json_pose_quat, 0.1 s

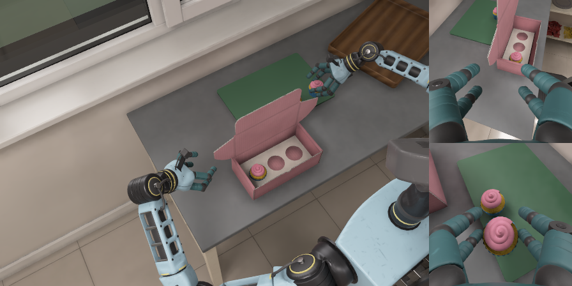R 591 -292 877, 39 63 -67, 85 -53 0, 48, tips 19 -32 131, 19 32 131, -19 34 131, -19 -34 131. L 493 255 1021, 16 -76 -63, -98 -21 0, 55, tips 19 36 131, 19 -36 131, -19 -36 131, -19 36 131. Base. Camera 4 474 2031, 45 -25 -86, -58 -82 -6
{"right": {"position": [0.591, -0.292, 0.877], "rotation": [0.196, -0.800, -0.443, -0.354], "gripper": 0.048, "thumb": [0.019, -0.032, 0.131], "index": [0.019, 0.032, 0.131], "middle": [-0.019, 0.034, 0.131], "ring": [-0.019, -0.034, 0.131]}, "left": {"position": [0.493, 0.255, 1.021], "rotation": [0.272, 0.701, -0.567, 0.336], "gripper": 0.055, "thumb": [0.019, 0.036, 0.131], "index": [0.019, -0.036, 0.131], "middle": [-0.019, -0.036, 0.131], "ring": [-0.019, 0.036, 0.131]}, "base": [0.000, 0.000, 0.000]}

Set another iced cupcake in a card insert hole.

{"right": {"position": [0.534, -0.278, 0.907], "rotation": [0.209, -0.784, -0.470, -0.347], "gripper": 0.049, "thumb": [0.019, -0.033, 0.131], "middle": [-0.019, 0.029, 0.131], "ring": [-0.019, -0.028, 0.131]}, "left": {"thumb": [0.019, 0.035, 0.131]}}
